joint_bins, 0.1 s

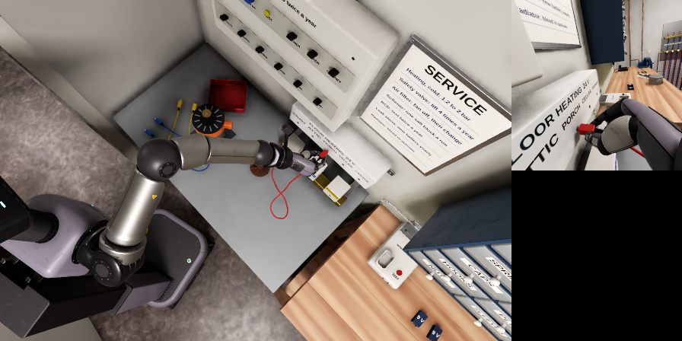R joints 127 -3 -30 90 83 24 33, 601 -447 213, 80 -29 -53, -34 -94 0, 0, tips 11 31 103, 13 51 105, 6 38 54, -8 35 48. Torso joints 846. Base. Camera 233 -443 1154, 23 14 -96, 53 -85 1

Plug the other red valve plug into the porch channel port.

127 129 130 124 136 132 121 0 128 129 128 128 127 127 128 128 128 128 129 127 128 128 128 128
